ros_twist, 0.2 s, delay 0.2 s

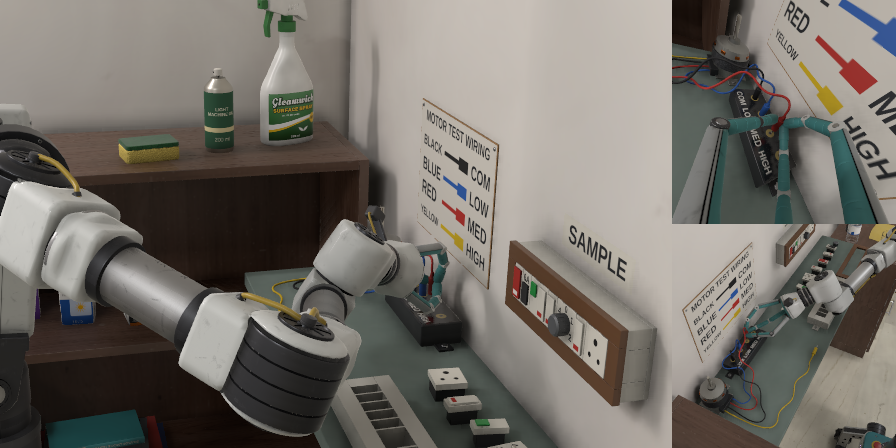R 659 -44 80, 70 56 -44, 64 -76 4, 5, tips 0 -16 198, 3 3 196, -5 3 199. Camera -2 -1329 673, 34 88 -33, 93 -35 2

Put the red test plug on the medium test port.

twist: {linear: {x: 0.004, y: 0.001, z: -0.014}, angular: {x: 0.00, y: 0.00, z: 0.00}}
gripper: {position: 0.000}
thumb: {thumb_x: 0.000, thumb_y: 0.000, thumb_z: 0.000}
index: {index_x: 0.000, index_y: 0.000, index_z: 0.000}
middle: {middle_x: 0.000, middle_y: 0.000, middle_z: 0.000}
